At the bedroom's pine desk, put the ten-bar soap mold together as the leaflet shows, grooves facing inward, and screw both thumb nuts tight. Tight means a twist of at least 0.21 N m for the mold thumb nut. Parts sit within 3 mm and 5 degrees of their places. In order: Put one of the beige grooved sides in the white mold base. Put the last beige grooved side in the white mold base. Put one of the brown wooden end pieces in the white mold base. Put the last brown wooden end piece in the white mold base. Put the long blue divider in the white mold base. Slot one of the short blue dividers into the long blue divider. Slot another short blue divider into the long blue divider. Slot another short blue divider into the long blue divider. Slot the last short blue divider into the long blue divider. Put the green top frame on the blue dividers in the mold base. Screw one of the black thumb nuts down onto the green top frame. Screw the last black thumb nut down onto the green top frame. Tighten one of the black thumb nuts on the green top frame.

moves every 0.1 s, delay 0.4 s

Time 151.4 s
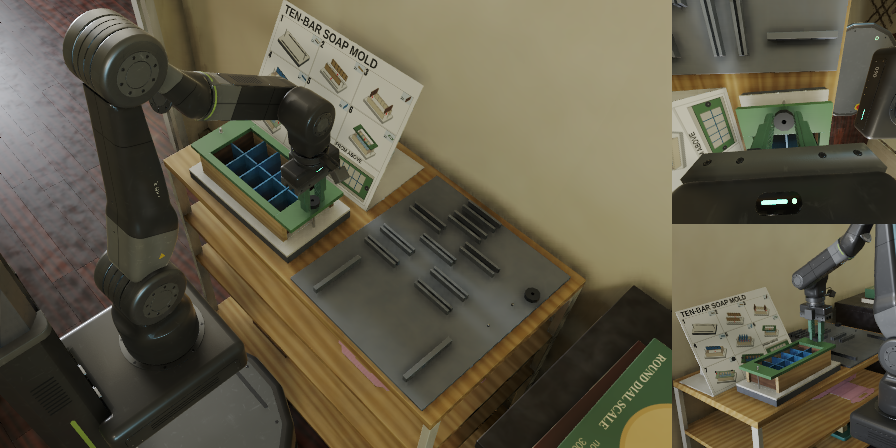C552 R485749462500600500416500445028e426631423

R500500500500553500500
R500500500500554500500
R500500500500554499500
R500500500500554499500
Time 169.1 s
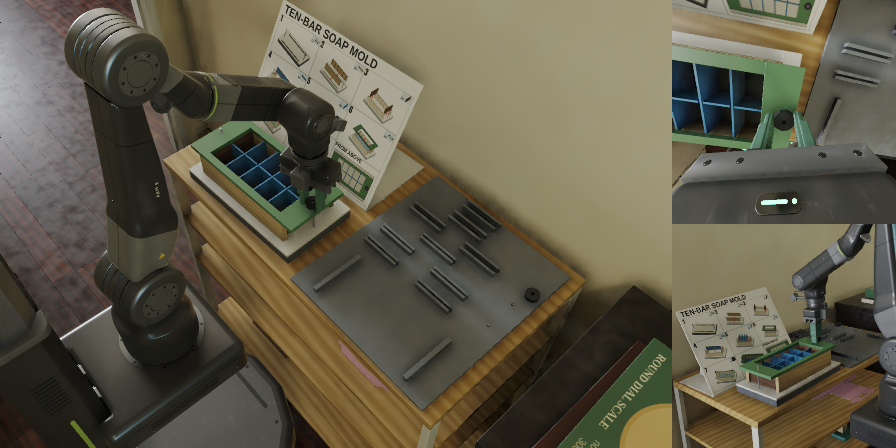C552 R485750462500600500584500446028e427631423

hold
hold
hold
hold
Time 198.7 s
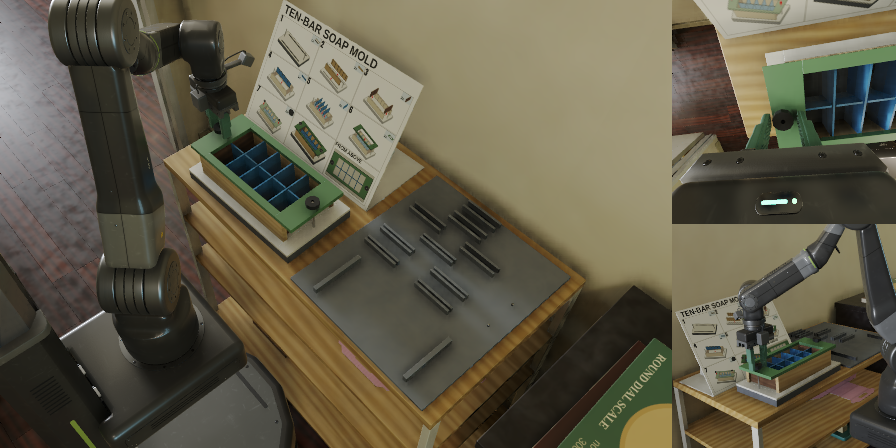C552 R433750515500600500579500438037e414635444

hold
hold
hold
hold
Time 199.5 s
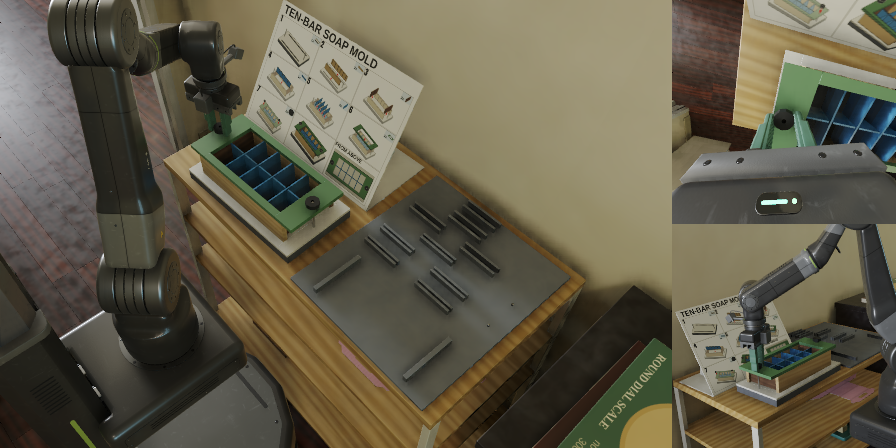C552 R433750515500600501589500454028e414635443

R501499499500551500500
R501499499500553500500
R502499499500554501500
R502499498500554501500
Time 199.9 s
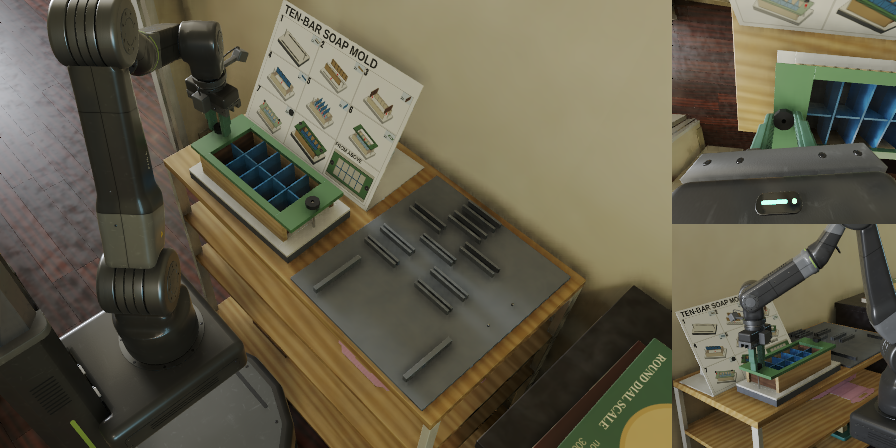C552 R432750515500600501568500427028e413635444

R502499498500554500500
R502499498500553500500
R502499497500553500500
R502499497500554500500
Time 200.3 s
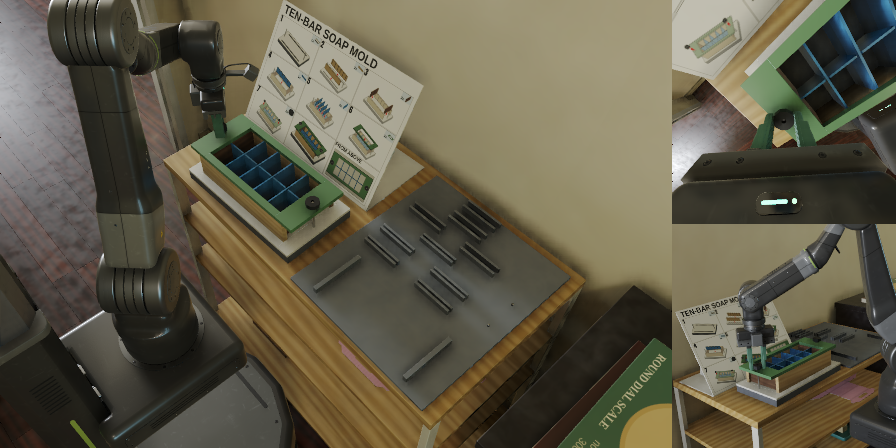C552 R432750516500600500495500400028e414635444

R502499497500554500500
R501499497499554500500
R501499496499554500500
R501499496499554500500
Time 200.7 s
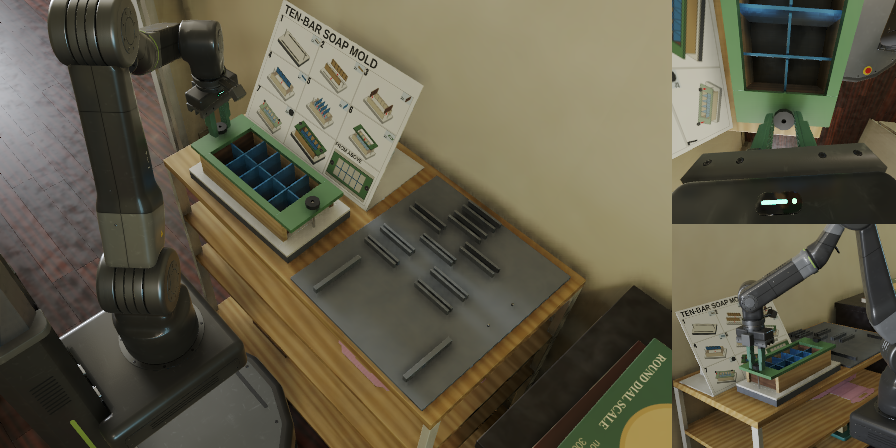C552 R433750516500600501425500434028e414635444

R501499496499553500500
R501499496500553500500
R500499496500554500500
R500499497500554501500
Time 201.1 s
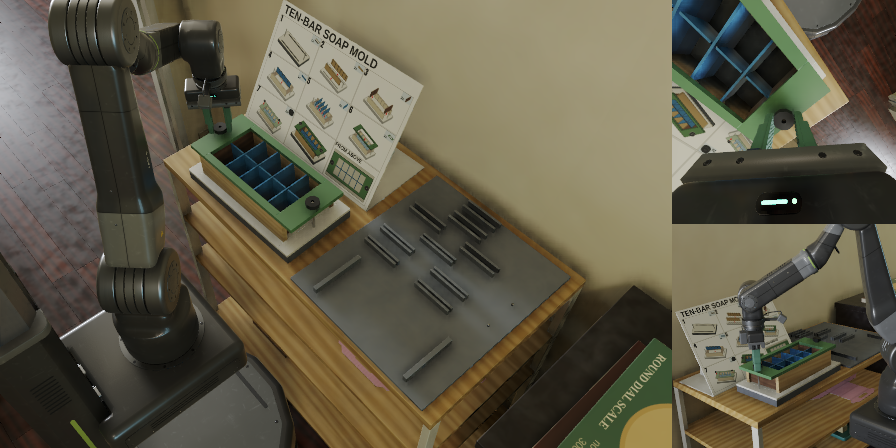C552 R433750516500600500400500510028e414635444

R500499497500554501500
R500499497500554501500
R499499497500553501500
R499499498500553501500
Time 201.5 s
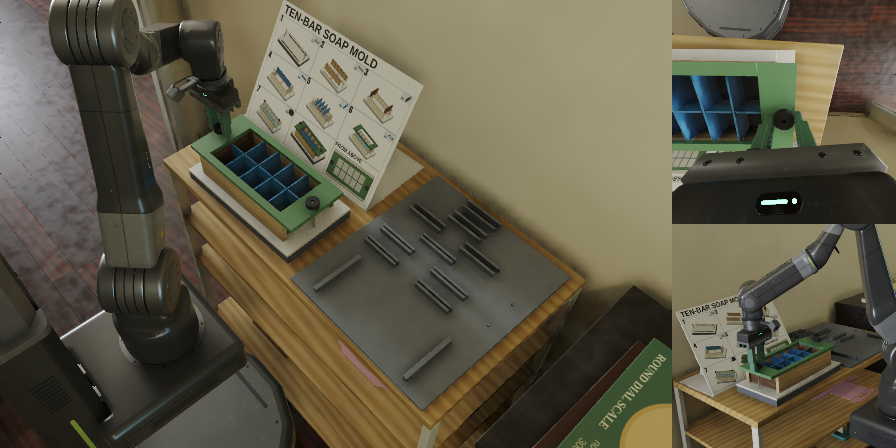C552 R433750516501600500430500572028e414635444

R499499498500554501500
R499500498500554501500
R499500498501553500500
R499500499501553500500
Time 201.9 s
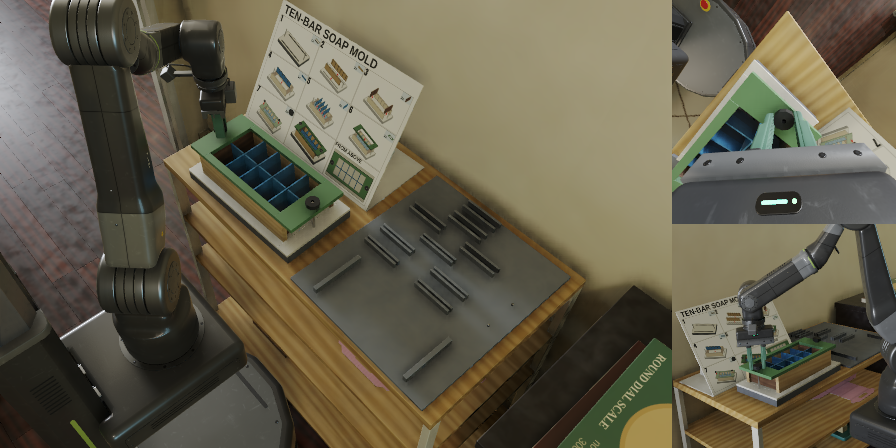C552 R433750516500600500503500600028e414635444

R499500499501554500500
R500500499501550500500
R500500499501531500500
hold
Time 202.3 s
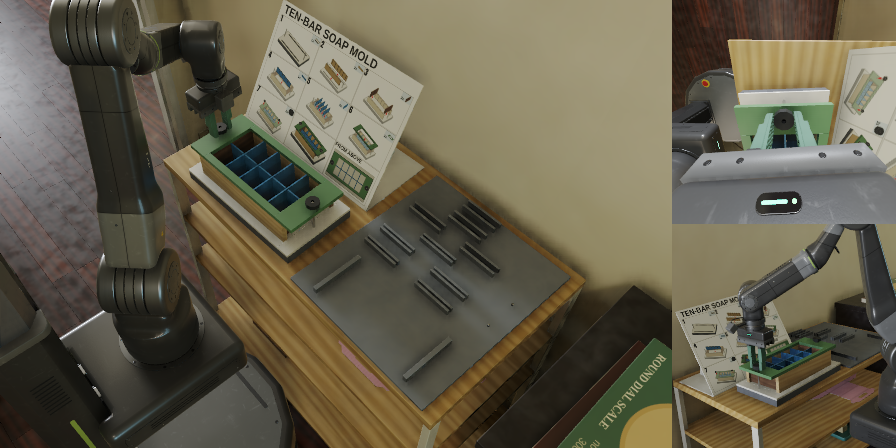C552 R433750515500600499581500559028e414635444

hold
hold
R500499500500500500515
R500499500500500500509
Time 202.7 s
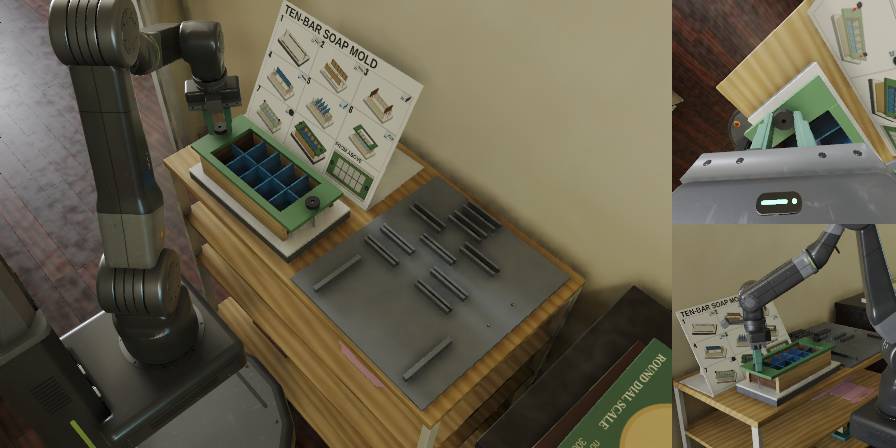C552 R433750515500600500599500514028e414635444

hold
hold
R500500499
hold
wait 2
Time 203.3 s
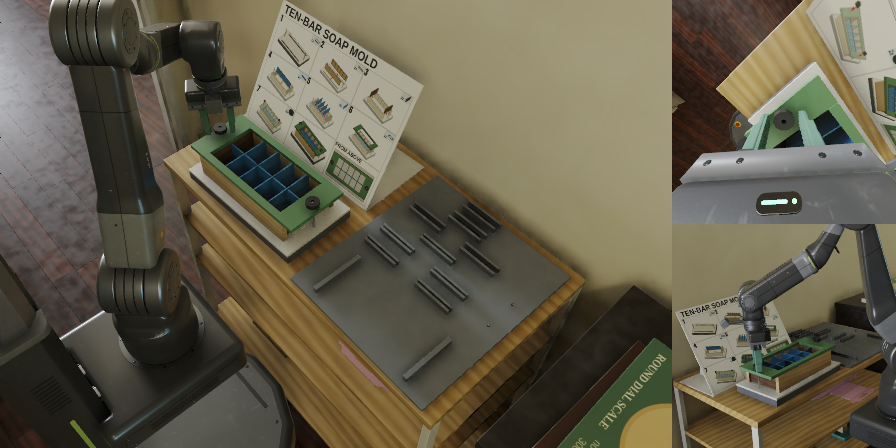C552 R433750515500600500599500514043e414635444

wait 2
R501499499500488500500
R501499499500466500500
R500499499500452500500
R500499499500448500500
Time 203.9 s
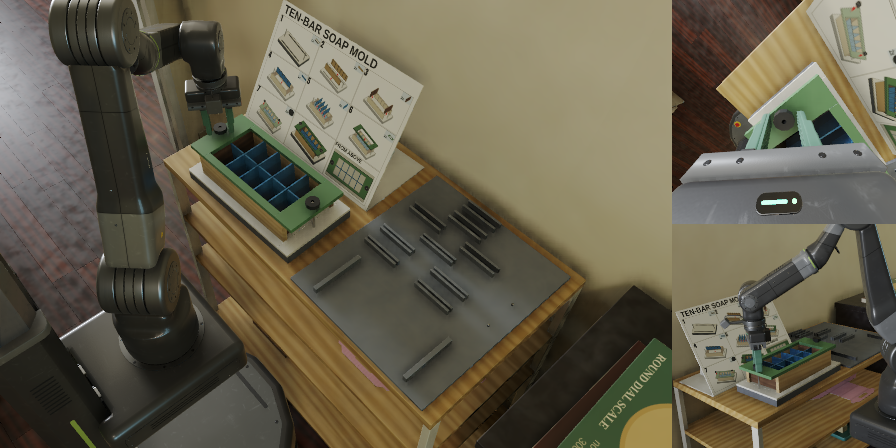C552 R433750515500600500599500514037e414635444

R500500499500447501500
R500500499500447501500
R500499500500447500500
R500499499500447500500
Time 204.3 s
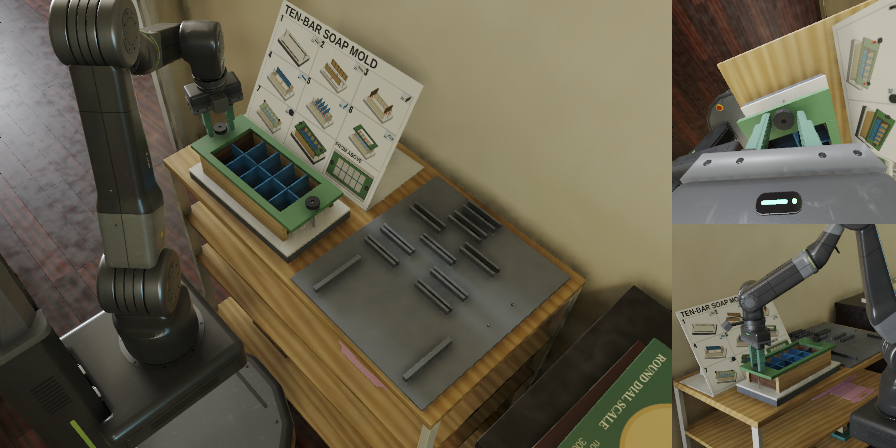C552 R433750515500600500578500563037e414635444

R500499499500448500500
R501499499500448500500
R500499499500447500500
R500500499500447500500
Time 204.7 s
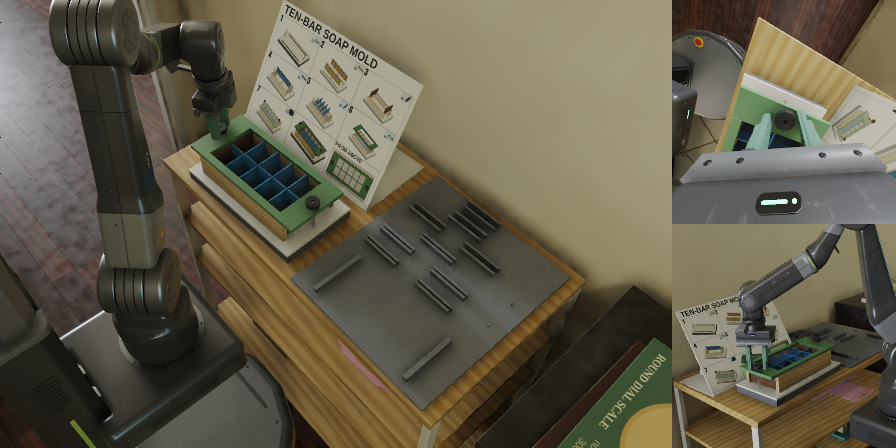C552 R433750515500600500508500600037e414635444

R500500499500447500500
R501499499500447500500
R500499499500447500500
R500499500500447500500
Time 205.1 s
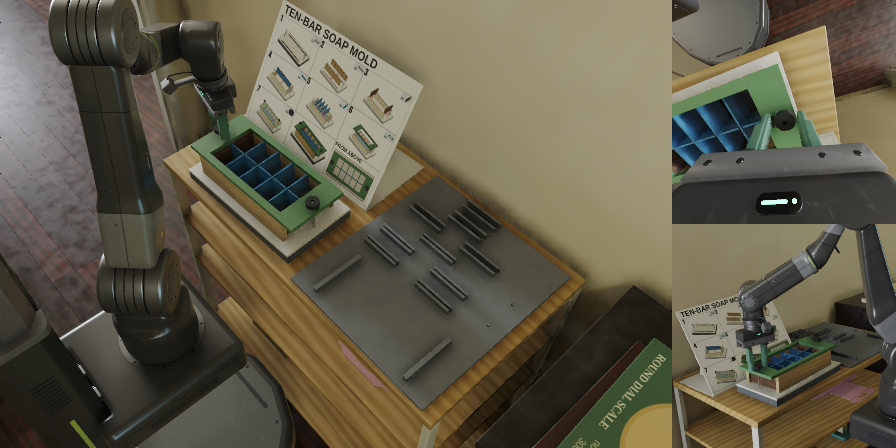C552 R433750515500600500434500575037e414635444

R500500500500447500500
R501500499500447500500
R500499499500448500500
R500499499500448500500
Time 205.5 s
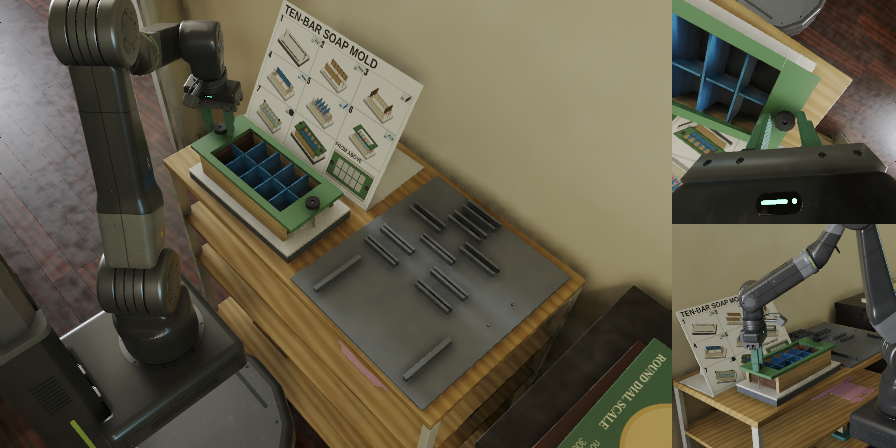C552 R433750515500600500400500504037e414635444

R500499499500447500500
R500499499500447500500
R500499499500447500500
R500500499500447500500
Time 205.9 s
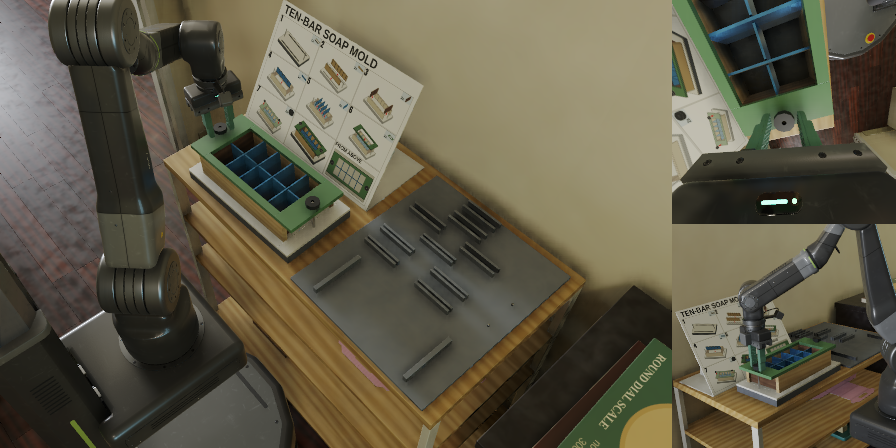C552 R433750515500600500428500431037e414635444

R500500499501447500500
R500499499501447500500
R501499499500447500500
R501499500500448500500
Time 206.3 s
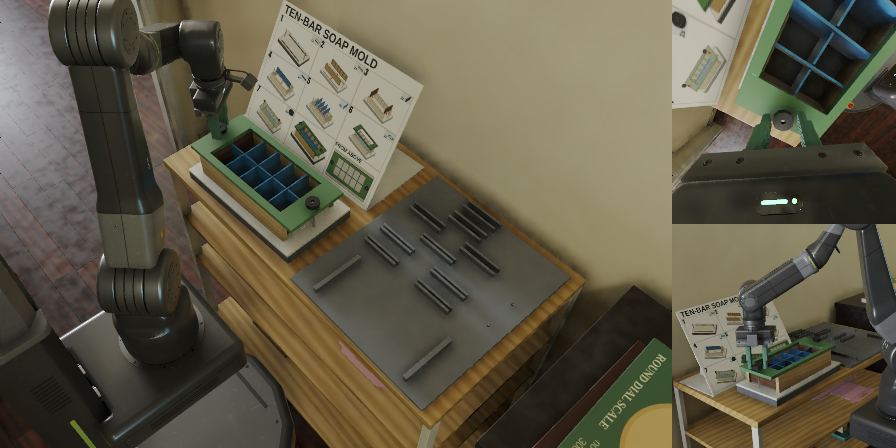C552 R433750515500600500501500400037e414635444

R500500500500460500500
R500500499500481500500
R500499499500495500500
hold
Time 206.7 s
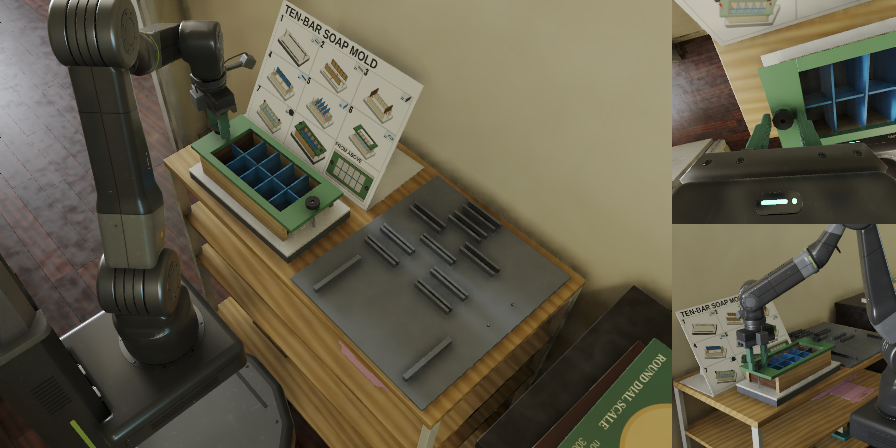C552 R433750515500600500573500431037e414635444

R500499499500500500463
hold
hold
hold
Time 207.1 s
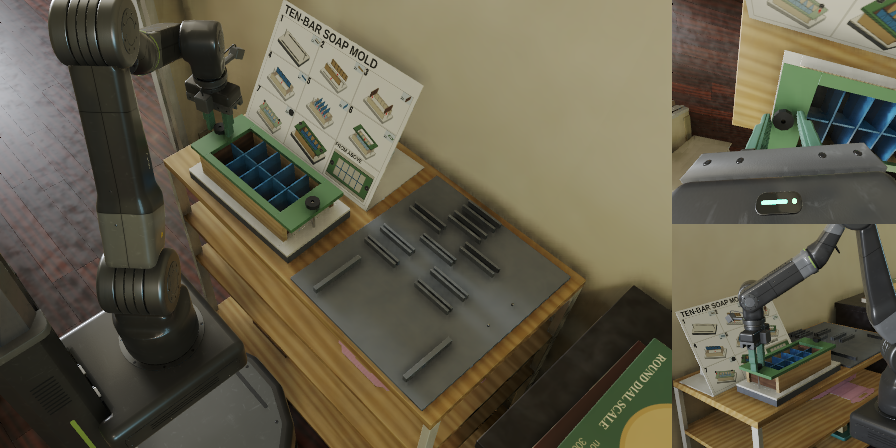C552 R433750515500600500589500454037e414635444

hold
hold
R501500499500512500500
R501500499500534500500
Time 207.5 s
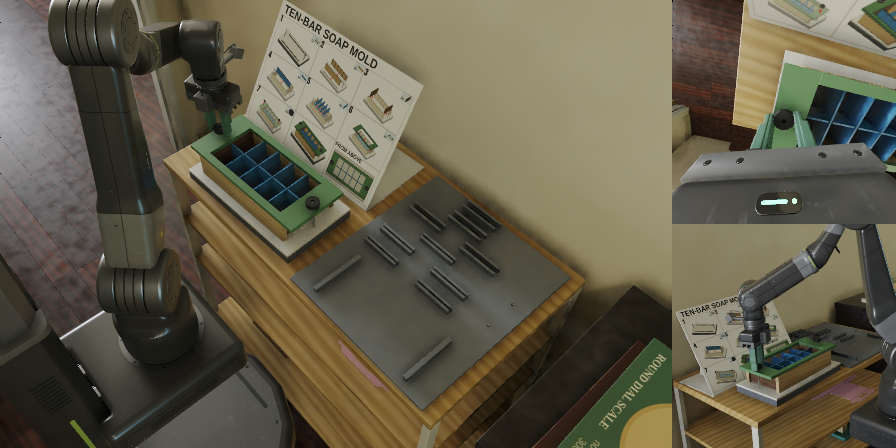C552 R433750515500600500589500454028e414635444

R501500499500548500500
R501500499500553500500
R501500499500554500500
R501500499500553500500
R501500498500553500500
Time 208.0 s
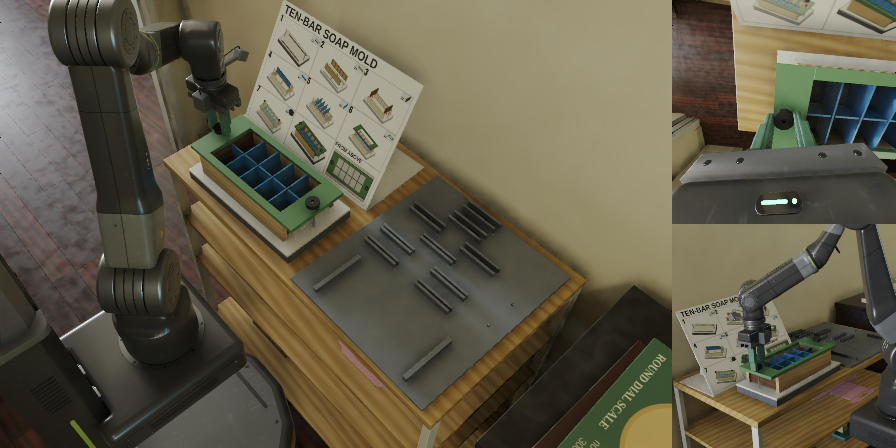C552 R433750515500600500569500427028e414635444

R501500498500554500500
R501500498500554500500
R501500498500554500500
R501500498500553500500
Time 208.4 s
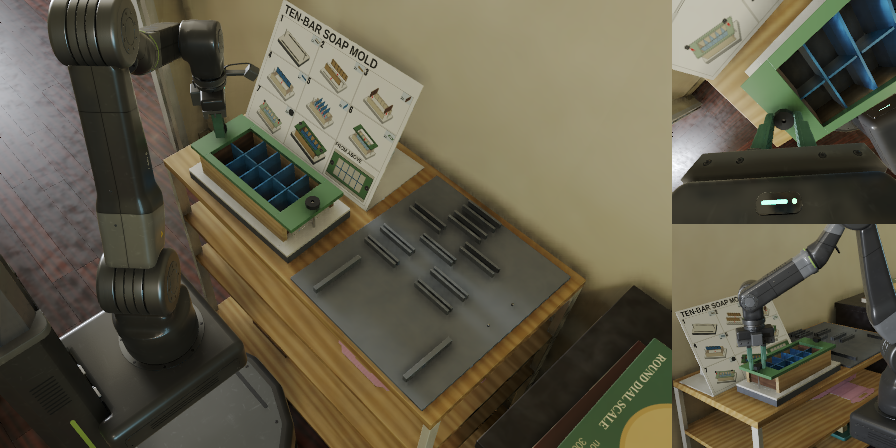C552 R433750516500600500495500400028e414635444

R501500497500553500500
R501500497500554500500
R501500497500554500500
R501500497500553500500
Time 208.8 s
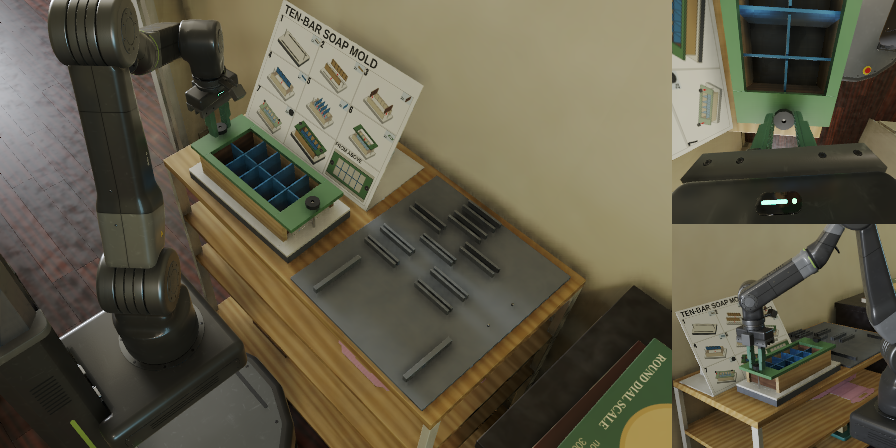C552 R433750516500600500424500435028e414635444

R501500497500553500500
R500500497500554500500
R500500497500554500500
R500500497500554500500
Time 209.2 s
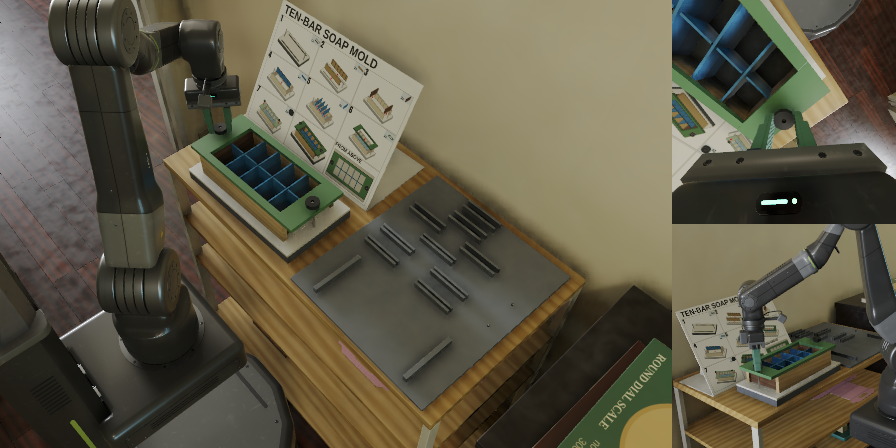C552 R433750516500600500400500509028e414635444

R500500497500553500500
R500500497500553500500
R500500498500554500500
R500500498500554500500
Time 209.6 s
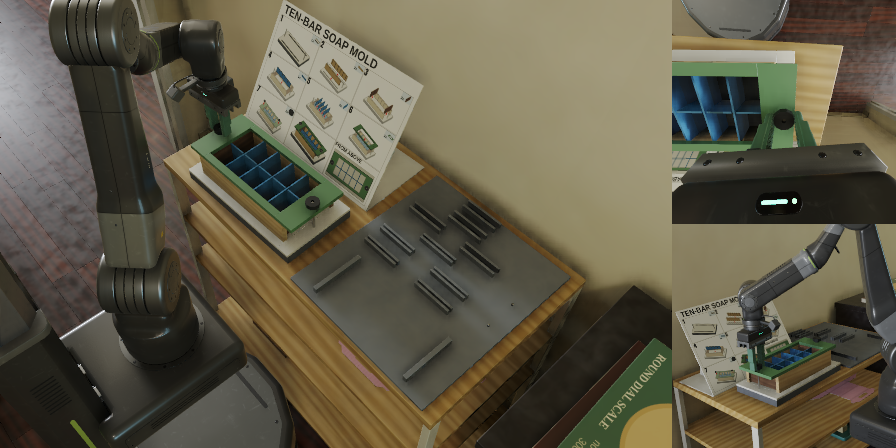C552 R433750516500600500438500578028e414635444

R500500498500553501500
R500500498500553501500
R500500498500553500500
R500500499500553500500
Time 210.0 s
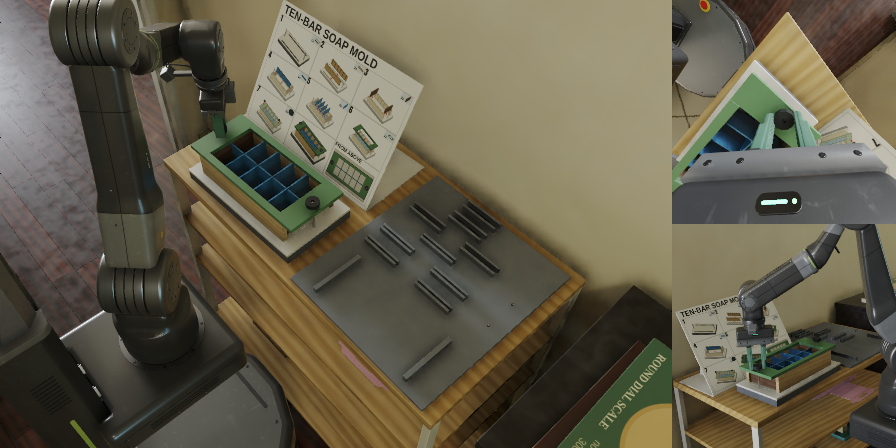C552 R433750516500600500514500599028e414635444

R500500499500553500500
R500500499500541500500
R500500499500519500500
R500500499500505500500
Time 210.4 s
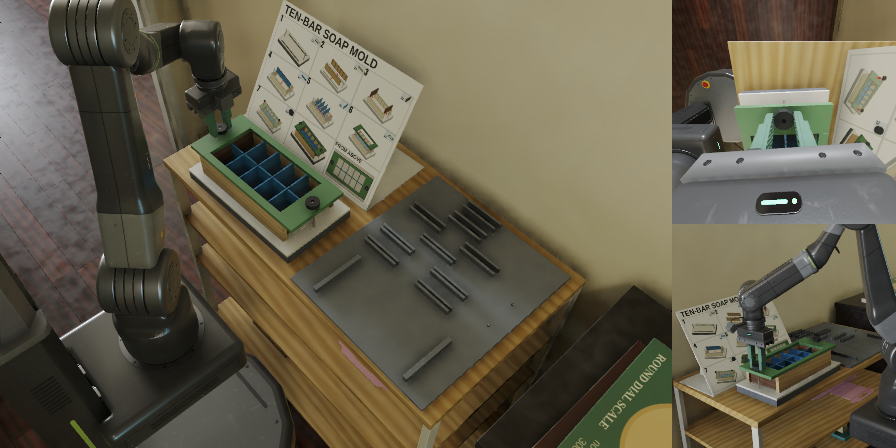C552 R433750515500600500581500558028e414635444

hold
hold
R500500499500500500515
R500500499500500500509
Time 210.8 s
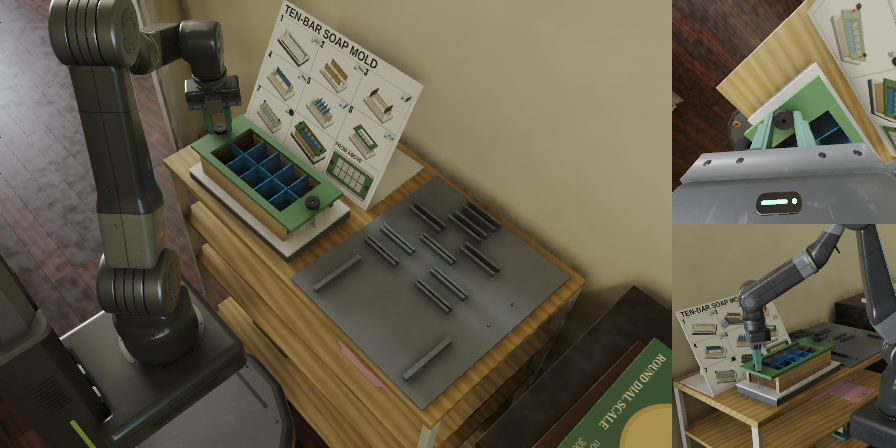C552 R433750515500600500599500514028e414635444

hold
hold
hold
hold
R501500499500488500500
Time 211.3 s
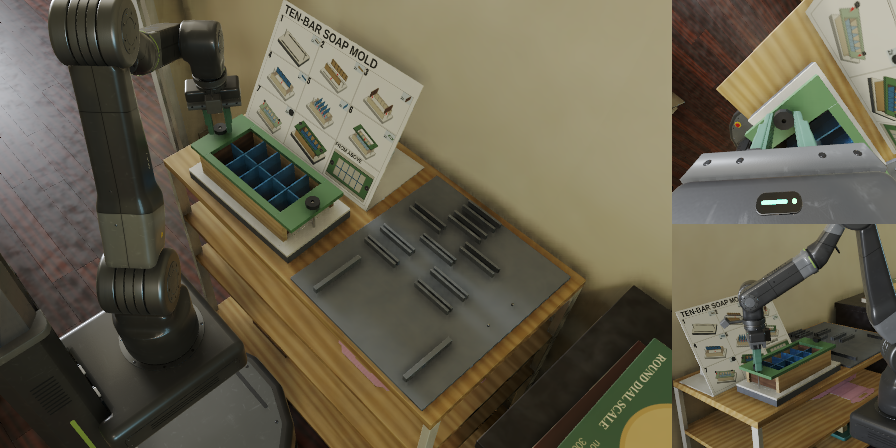C552 R433750515500600500599500514038e414635444

R501500499500467500500
R500499499500454500500
R500499499500450500500
R500499499500450501500
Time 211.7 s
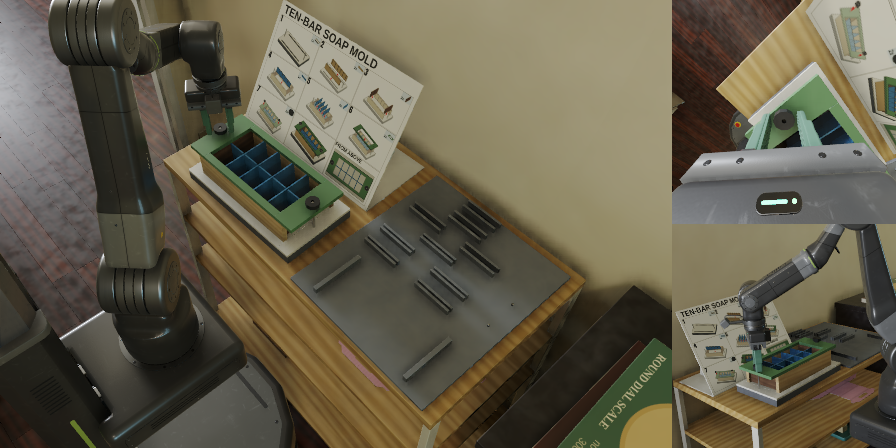C552 R433750515500600500599500516037e414635444

R500500499500450501500
R500500499500449500500
R500499499500449500500
R500499500500450500500
